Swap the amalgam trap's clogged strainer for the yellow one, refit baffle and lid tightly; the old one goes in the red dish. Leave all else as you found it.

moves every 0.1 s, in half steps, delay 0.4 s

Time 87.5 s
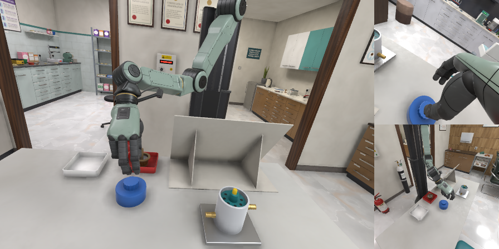C521 R467578362511599502512500401064t520514649i531597650m508598650r487549580e507525456

R495542505497488505500
R498524502
hold
hold
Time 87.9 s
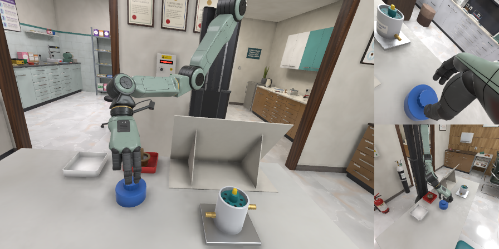C521 R463588364501600501536500407064t520514649i531597650m508598650r487549580e504523454

R500506502t500502500i500498500m500498500
R501512504t500505500i500495500m500495500
R500516502500498500500i500495500m500495500
R500518502t500504500i500495500m500495500
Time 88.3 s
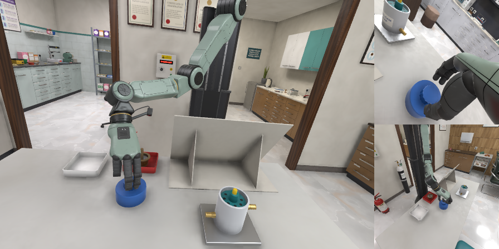C521 R462593364500600500539500408064t520514649i531597650m508598650r487549580e502522454

R500514500t500504500i500495500m500495500
R500512500t500504500i500494500m500495500
R500506500t500504500i500494500m500495500
Rt500504500i500494500m500495500
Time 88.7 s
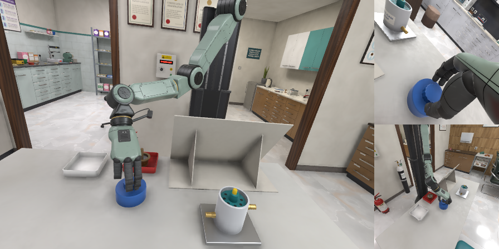C521 R463596365500600500540500408055t520519649i531593650m508593650r487549580e502522454

Rt500504500i500499500m500495500
Rt500499500m500495500
Rt500506499i500495499m500497499r500500499
Rt501519496i499489498m500492497r500500497
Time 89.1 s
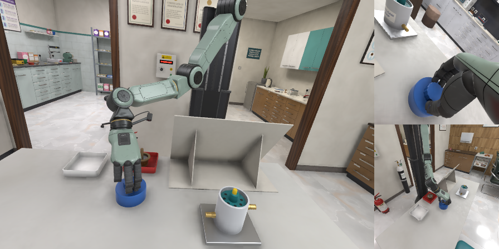C521 R463598365500600500540500408044t520523649i531586650m508587650r487549580e502521453

Rt502531492i498484496m499487495r500500496
Rt503534490i498483495m499486494r500500496
Rt503534490i498482495m499484494r500500496
Rr500500497
Rr500500497
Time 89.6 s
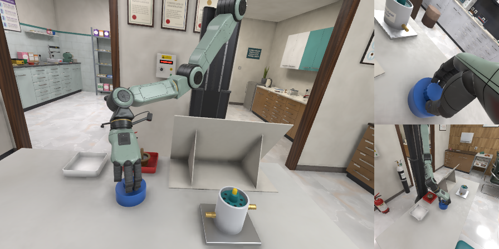C521 R463598365500600500540500408041t520524649i531584650m508583650r487549579e502521453

Rr500501497
hold
R500494500r500501497
R500474500502496500500
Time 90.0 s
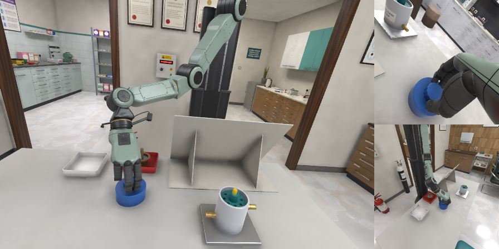C521 R463598365500600500540500408038t519525648i531583650m507583649r487549574e502521453

R502452500502490500500r500501497
R506428499500486500500
R513418495500484500500
R539430481500478500500
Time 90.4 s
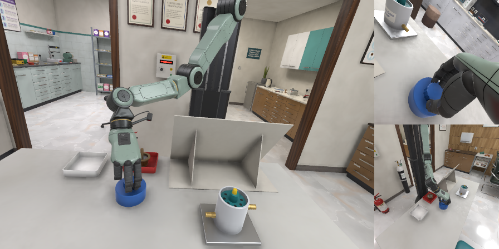C521 R463597365500600500540500408038t519525648i531583650m507583649r487550571e502521453

R568448466502472500500
R585462460502470500500
R592466461500470500500
R594468470500472498500
